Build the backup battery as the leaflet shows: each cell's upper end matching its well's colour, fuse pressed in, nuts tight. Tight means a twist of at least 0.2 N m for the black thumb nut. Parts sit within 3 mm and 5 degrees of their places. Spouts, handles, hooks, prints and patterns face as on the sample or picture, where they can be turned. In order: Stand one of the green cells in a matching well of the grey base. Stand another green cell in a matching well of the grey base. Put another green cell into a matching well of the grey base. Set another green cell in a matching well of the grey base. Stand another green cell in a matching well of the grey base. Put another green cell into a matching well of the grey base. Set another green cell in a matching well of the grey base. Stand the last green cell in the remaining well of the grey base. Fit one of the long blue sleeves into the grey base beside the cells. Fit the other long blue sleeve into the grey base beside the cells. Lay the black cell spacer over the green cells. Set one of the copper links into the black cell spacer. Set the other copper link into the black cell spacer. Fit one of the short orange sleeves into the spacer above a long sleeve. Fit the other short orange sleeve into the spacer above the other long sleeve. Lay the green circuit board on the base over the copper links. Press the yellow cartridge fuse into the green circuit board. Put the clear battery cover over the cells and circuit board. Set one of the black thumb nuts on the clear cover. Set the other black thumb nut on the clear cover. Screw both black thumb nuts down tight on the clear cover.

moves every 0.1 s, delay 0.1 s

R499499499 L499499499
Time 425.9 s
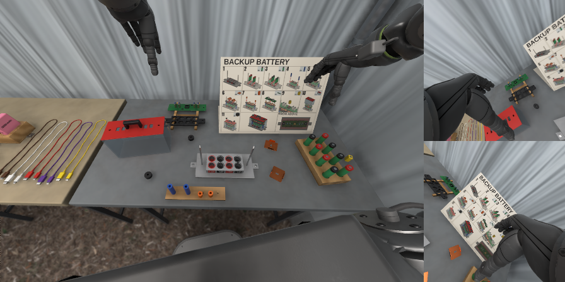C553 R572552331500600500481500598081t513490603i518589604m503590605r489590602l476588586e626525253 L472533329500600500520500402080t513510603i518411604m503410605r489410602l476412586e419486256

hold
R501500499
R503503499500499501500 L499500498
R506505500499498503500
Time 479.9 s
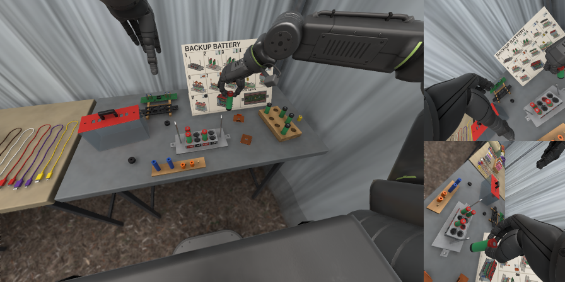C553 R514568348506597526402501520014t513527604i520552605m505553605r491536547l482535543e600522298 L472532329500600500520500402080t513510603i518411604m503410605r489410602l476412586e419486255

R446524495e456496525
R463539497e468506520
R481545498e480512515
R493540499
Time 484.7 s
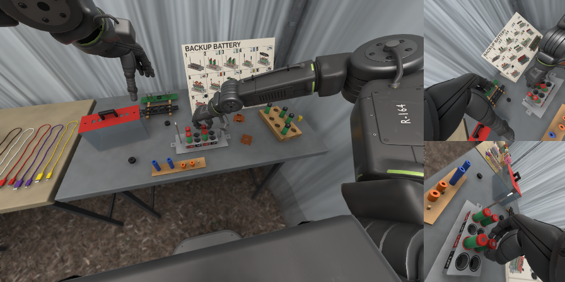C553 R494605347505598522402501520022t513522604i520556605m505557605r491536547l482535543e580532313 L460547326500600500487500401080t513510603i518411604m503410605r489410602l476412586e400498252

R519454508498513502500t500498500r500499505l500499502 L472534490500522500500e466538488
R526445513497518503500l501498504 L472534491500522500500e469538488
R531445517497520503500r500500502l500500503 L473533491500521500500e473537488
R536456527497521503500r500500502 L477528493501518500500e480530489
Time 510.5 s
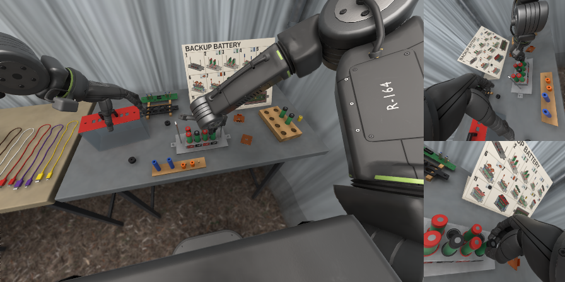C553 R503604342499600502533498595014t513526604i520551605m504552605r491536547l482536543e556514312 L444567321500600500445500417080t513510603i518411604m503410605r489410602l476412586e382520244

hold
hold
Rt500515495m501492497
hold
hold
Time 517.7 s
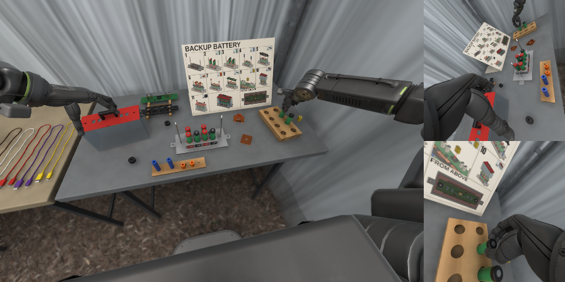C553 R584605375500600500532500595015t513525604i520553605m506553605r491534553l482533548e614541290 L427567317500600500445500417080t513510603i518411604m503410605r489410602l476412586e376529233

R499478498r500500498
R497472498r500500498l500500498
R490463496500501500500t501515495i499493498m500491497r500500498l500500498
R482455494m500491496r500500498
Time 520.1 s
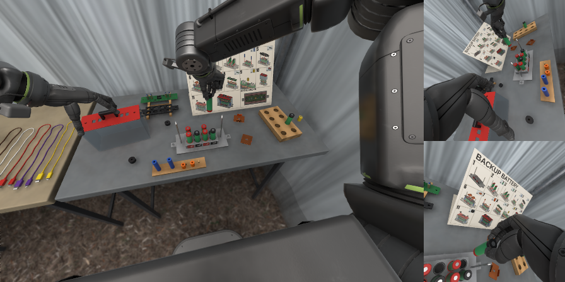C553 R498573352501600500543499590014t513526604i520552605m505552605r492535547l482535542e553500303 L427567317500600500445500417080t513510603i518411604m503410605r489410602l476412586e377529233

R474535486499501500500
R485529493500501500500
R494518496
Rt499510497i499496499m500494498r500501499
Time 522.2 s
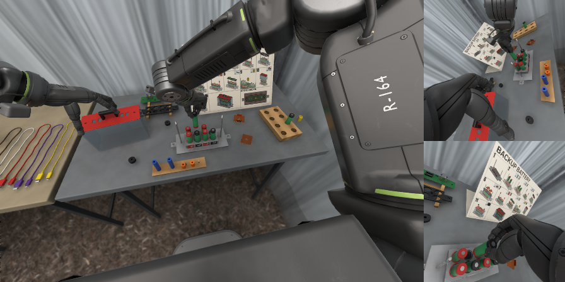C553 R486587346500600501544499590014t513525604i520552605m505553605r492536547l482535542e540506305 L427567317500600500445500417080t513510603i518411604m503410605r489410602l476412586e377529233

R501528499
R501528500e489514506
R501522499
R501515499t500511497
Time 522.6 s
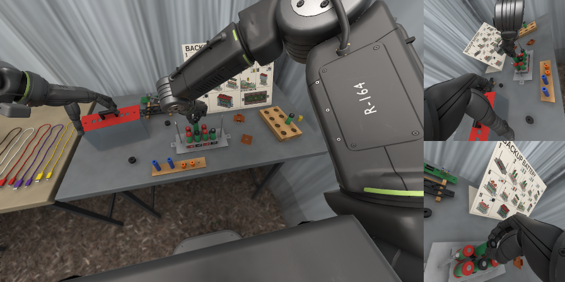C553 R486596346500600501545499590014t513525604i520552605m505553605r492536547l482535542e538510308 L427567317500600500445500417080t513510603i518411604m503410605r489410602l476412586e377529233

R502510499i500495498m499492496
R501509499
R501510499t501512496
R501512499e499513506
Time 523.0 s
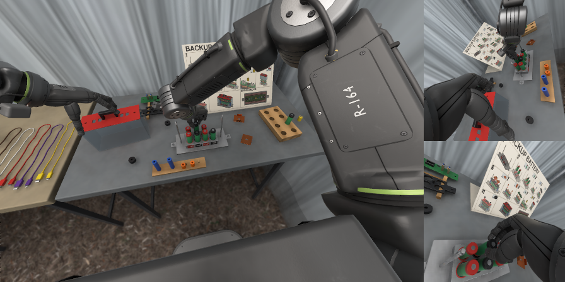C553 R486600346500600501544499590014t513525604i520551604m504552605r492536547l482535542e536512308 L427567317500600500445500417080t513510603i518411604m503410605r489410602l476412586e377529233

R501513499e501515508
R501511499e503515508
R501507499e502511506
hold
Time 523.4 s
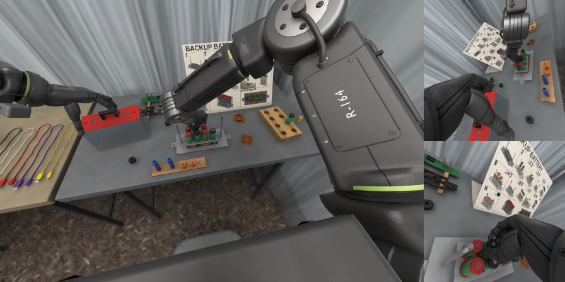C553 R486604346500600501544499590014t513525604i520551604m504552605r492536547l482535542e536516310 L427567317500600500445500417080t513510603i518411604m503410605r489410602l476412586e377529233

hold
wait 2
Rt500506499i499498500m500496499
Rt500501500i500499500m500499500
Rt500499500i500501500m500501500
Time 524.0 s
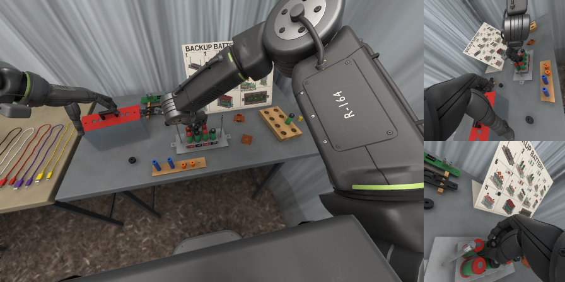C553 R486605346500600501545499590014t513525604i520552605m504552605r492536547l482535542e537517311 L427567317500600500445500417080t513510603i518411604m503410605r489410602l476412586e377529233

Rt500499500i500502500m500502500
Rt500498500i500503500m500502500
Rt500497500i500503500m500503500
Rt500497500i500503500m500503500
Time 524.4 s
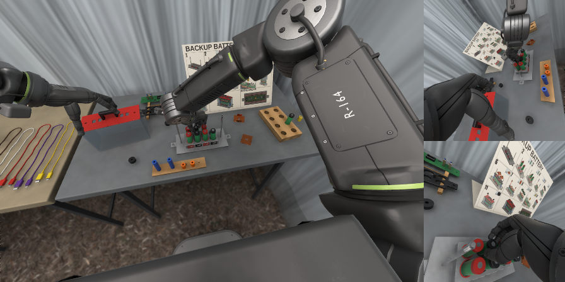C553 R486605346500600501544499590018t513523604i520554605m504554605r492536547l482535542e537517311 L427567317500600500445500417080t513510603i518411604m503410605r489410602l476412586e377529233

Ri500503500m500504500r500499501l500499501
Rt500498500i500503500r500498505l500498504
Ri500503500m501502500r500499504
Rr500499506l501499505
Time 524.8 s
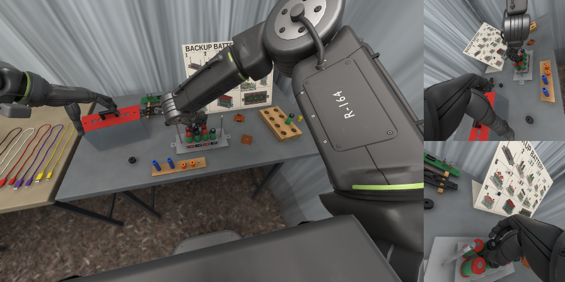C553 R486605346500600501544499590025t513520604i520557605m504558605r492535548l481534544e537517311 L427567317500600500445500417080t513510603i518411604m503410605r489410602l476412586e377529233

hold
Rr500499504l501500503
hold
R502494500
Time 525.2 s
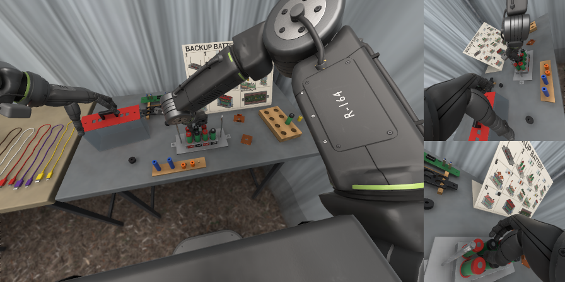C553 R486605346500600501544499590027t513519604i520559605m505559605r492534554l482533549e537517311 L427567317500600500445500417080t513510603i518411604m503410605r489410602l476412586e377529233

R502487500l500500501
R507475500501497499500
R514462501501491498500
R524452503501486497500
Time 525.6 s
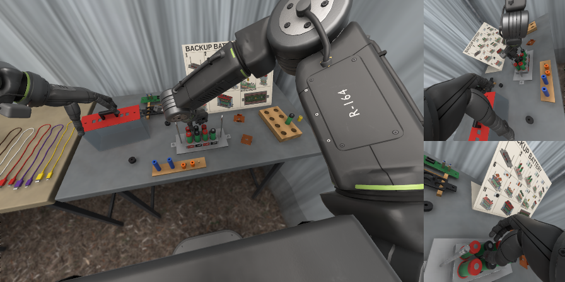C553 R487601346500600502544498590028t513519604i520559605m505559605r492534555l482533550e538515311 L427567317500600500445500417080t513510603i518411604m503410605r489410602l476412586e377529233

R531447504500482496500e546467485
R540452506500480495500e553470483
R549463507501479495500e560478483
R557477509501479495500e570494487
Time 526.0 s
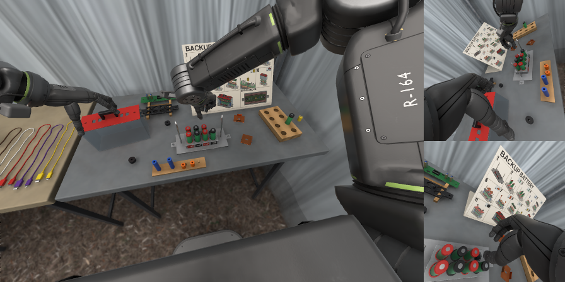C553 R496585348504600503526496596028t513519604i520559605m505559605r492534555l482533550e553505306 L427567317500600500445500417080t513510603i518411604m503410605r489410602l476412586e377529233

R562489509500479496500e580515492
R565496510500480496500e584529491
R566499510501480496500e584539487
R566500510501480495500e581547481
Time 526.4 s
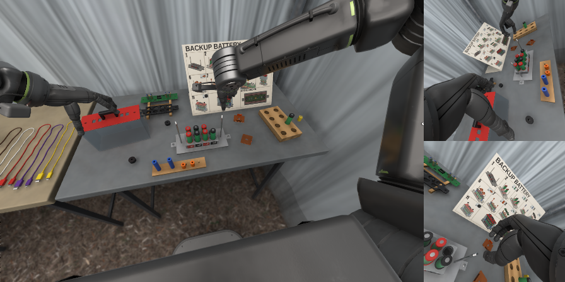C553 R515579351508600505502495600028t513519604i520559605m505559605r492534555l482533550e578506303 L427567317500600500445500417080t513510603i518411604m503410605r489410602l476412586e377529233

R566500510501480495500e575552474
R567500510501480495500e567552468
R568500511501481495500e557547463
R568500511502481495500e546537461
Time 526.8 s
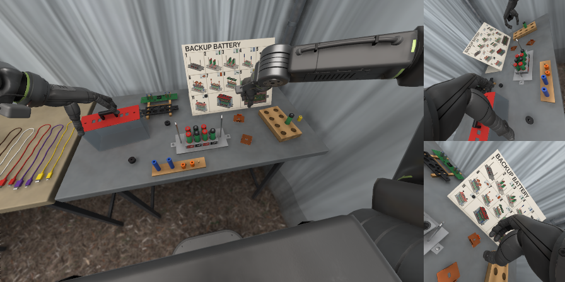C553 R537579355511599508478495598028t513519604i520559605m505559605r492534555l482533550e604522295 L427567317500600500445500417080t513510603i518411604m503410605r489410602l476412586e376529233

R567500510502481495500
R566500510501480495500
R566500510501480495500
R564507510501479495500
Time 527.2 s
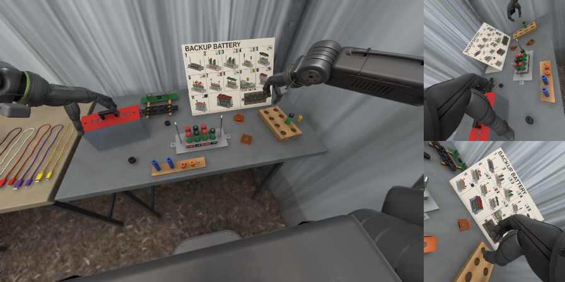C553 R559580359514598512457496590028t513519604i520559605m505559605r492534555l482533550e618534282 L427567317500600500445500417080t513510603i518411604m503410605r489410602l476412586e376529234

R560517509502478495500
R552530508502479495500
R543540506502480495500
R531542504501484495500
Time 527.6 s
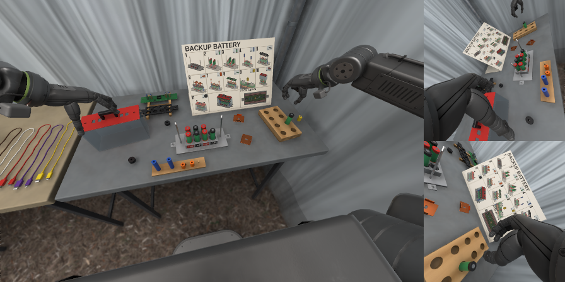C553 R579584363515597516436497577028t513519604i520559605m505559605r492534555l482533550e624542273 L426567317500600500445500417080t513510603i518411604m503410605r489410602l476412586e376529234

R519536502501489496500
R509524501
R504513500
R501505499
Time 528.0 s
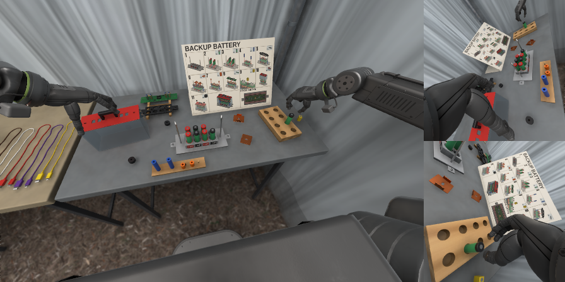C553 R588597364517597519426500567028t513519604i520559605m505559605r492534555l482533550e624544273 L426567317500600500445500417080t513510603i518411604m503410605r489410602l476412586e376529234

hold
hold
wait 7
R498499499
hold
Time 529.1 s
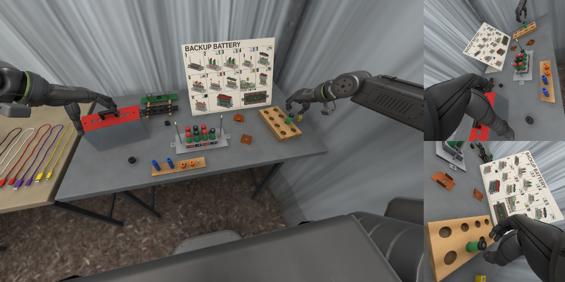C553 R588598365517597520425500566028t513519604i520559605m505559605r492534555l482533550e624545273 L426567317500600500445500417080t513510603i518411604m503410605r489410602l476412586e376529234

hold
hold
hold
R500504498
R500509498499499500500
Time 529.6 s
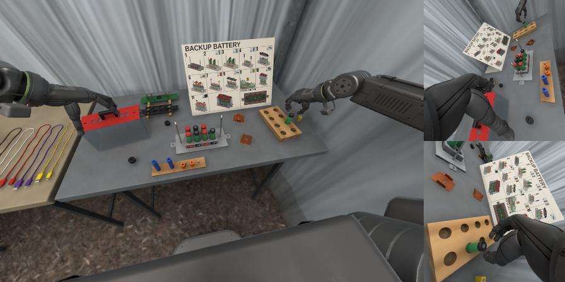C553 R587598365517597520425500566028t513519604i520559605m505559605r492534555l482533550e624545273 L426567317500600500445500417080t513510603i518411604m503410605r489410602l476412586e376529234

R500514498
R500515498
R500514498
R500512498
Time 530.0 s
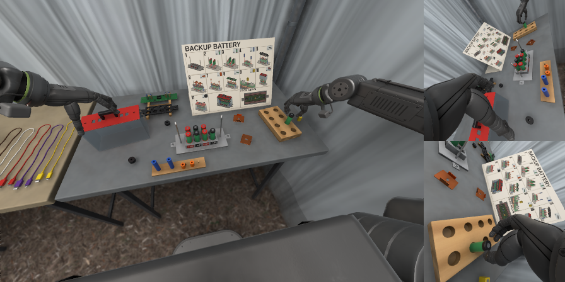C553 R587602364517597519425500566028t513519604i520559605m505559605r492534555l482533550e624545274 L426567317500600500445500417080t513510603i518411604m503410605r489410602l476412586e376529234

hold
R500503499
hold
R500500499
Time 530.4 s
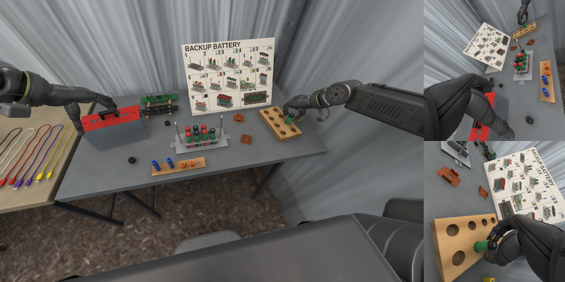C553 R587605364517597519425500566028t513519604i520559605m505559605r492534555l482533550e623546274 L426567317500600500445500417080t513510603i518411604m503410605r489410602l476412586e376529234

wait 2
Rt500504501i499496501m500495500
hold
Rt500505500i500495500m500495500
Ri500498499m500498499
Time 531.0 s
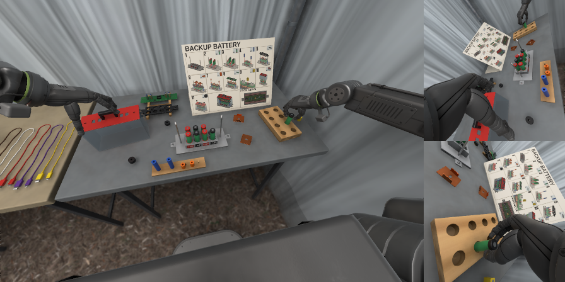C553 R588606364517597519425500566022t513522605i520557606m505556606r492534555l482533550e623546274 L426567317500600500445500417080t513510603i518411604m503410605r489410602l476412586e376529234

Rt500509497i500495498m500495498r500500499l500500499
Rt501515495i499493498m500493497r500500497l500500498
R500495499t501512497i499494499
R500489499l501500498
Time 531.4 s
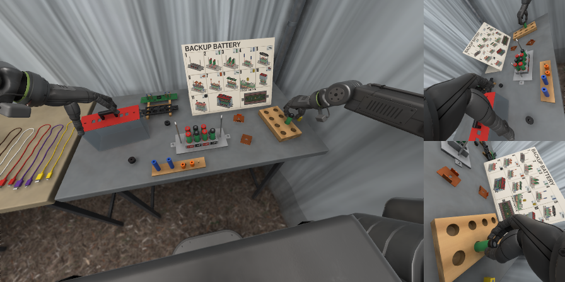C553 R588606364517597519425500566015t513526604i520553604m505554605r492534554l482533549e623546274 L426567317500600500445500417080t513510603i518411604m503410605r489410602l476412586e376529234

R500481499t500510497r500500498l501500498
R499476499r500500498
R499466499t500512496m499493497r500500498l500500498
R499455499t500513496i499494498m499492497r500500498l500500498
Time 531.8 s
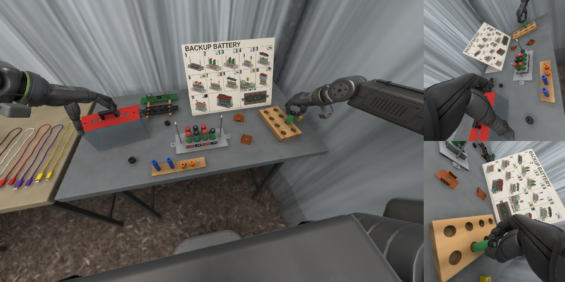C553 R588601364517597519425500566015t513526604i520552605m506554605r492533552l483533547e624545273 L426567317500600500445500417080t513510603i518411604m503410605r489410602l476412586e376529234

R500445499t501515495i499493498m499491497r500500498
R500438499t501516495r500500498l500500498
R497434498r500501498l500501498
R492434498
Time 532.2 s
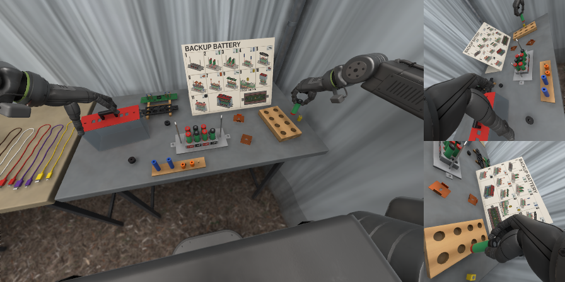C553 R588585364517597519425500566014t513527604i520552605m504553605r492533549l482533545e624543272 L426567317500600500445500417080t513510603i518411604m503410605r489410602l476412586e376529234

R479443495
R462459492t500514495r499501499l500501499
R447476489t500512496i499494498
R438488488m501492497
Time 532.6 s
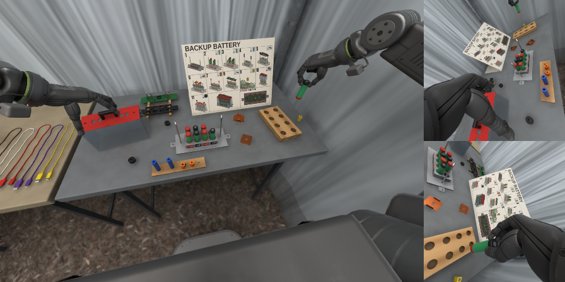C553 R582566363517597519425500566013t513527604i520552605m504554605r492534548l482534543e622539275 L426567317500600500445500417080t513510603i518411604m503410605r489410602l476412586e376529234

R434495487t499511496i499495498r500501500e487483519
R434498487e484480521
R434499486t500513496r500501500
R434500486t501515495i499494498m499491496
